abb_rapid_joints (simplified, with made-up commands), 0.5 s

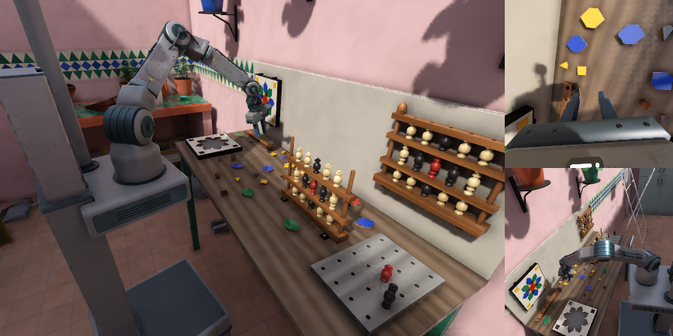R joints -40 51 -46 96 46 39 59, 650 67 123, 23 -7 -97, -97 -11 -22, 35. Torso joints 556. Base. Camera -128 -800 564, 56 68 -48, 77 -64 1
MoveAbsJ [-39.7,50.6,-45.9,95.7,46.1,39.3,59.0], v10, fine, tool0;
g_MoveTo 35.4;
Set_torso [556.4];
Set_base [0.0,0.0,0.0];

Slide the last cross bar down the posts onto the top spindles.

MoveAbsJ [-41.2,65.2,-48.2,71.3,48.0,51.0,89.4], v300, fine, tool0;
g_MoveTo 38.4;
Set_base [0.2,0.0,0.0];
